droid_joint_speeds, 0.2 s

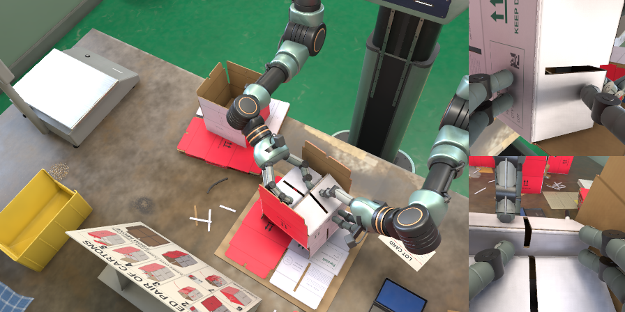R joints 7 -4 92 61 -71 3, 546 -9 222, 38 86 -33, 92 -31 23, 57, tips 0 -38 146, 12 36 147, -12 36 147. L joints 26 2 75 53 -105 91, 525 75 197, -14 -75 -64, -12 -63 77, 60, tips 0 39 146, 12 -38 147, -12 -38 147. Torso joints 893. Base. Camera 943 203 1151, -37 -36 -85, -55 83 -12

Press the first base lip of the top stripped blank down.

[-0.03, 0.06, 0.10, -0.04, -0.04, 0.10, 0.55, 0.000, 0.000, 0.000, 0.000, 0.000, 0.000, 0.000, 0.000, 0.000, -0.04, -0.07, 0.10, -0.23, -0.02, 0.02, 0.52, 0.000, 0.000, 0.000, 0.000, 0.000, 0.000, 0.000, 0.000, 0.000, 0.000, 0.000, 0.000, 0.00]
